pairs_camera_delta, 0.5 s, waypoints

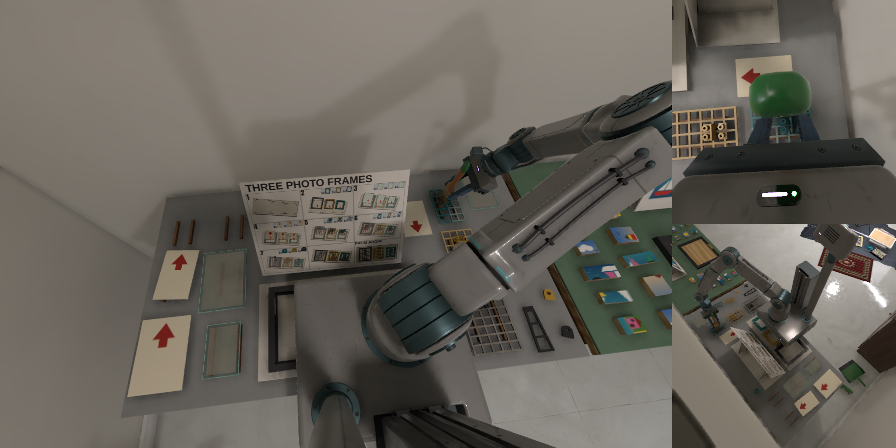R 358 -106 855, -52 40 76, -10 -91 41, 35. Base. Head -6 62. Camera 797, 0 -47 -88

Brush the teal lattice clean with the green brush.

position x=+1 y=+11 z=+7 rotation rx=-0.8 ry=-0.1 rz=-0.1 grip=-10 | base forward=+1 left=+0 turn_left=+0.0 | head pan=-0.4 tilt=-0.3
